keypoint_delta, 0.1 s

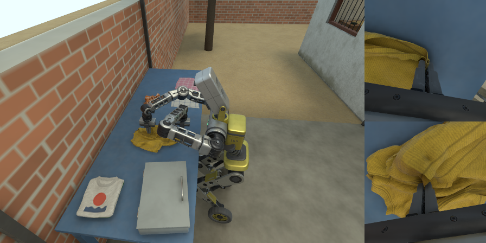R -263 960 1019, -4 100 0, 99 4 -11, 2. L -13 988 1052, -4 100 0, 99 4 -11, 3. Base. Camera 1013, -1 65 76, 100 1 0

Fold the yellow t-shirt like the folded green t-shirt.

R505483503505501498496500499 L501491493495500500504500499 B500500500
